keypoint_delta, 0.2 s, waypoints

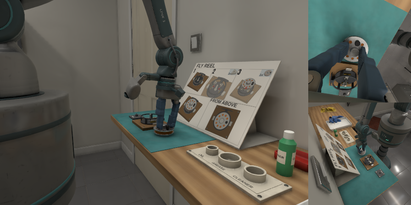R 26 214 696, -11 99 -5, -90 -12 -42, 30. Base. Camera 248, 0 18 98, 100 0 0

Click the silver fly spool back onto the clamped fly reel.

R501500500491499496509502505
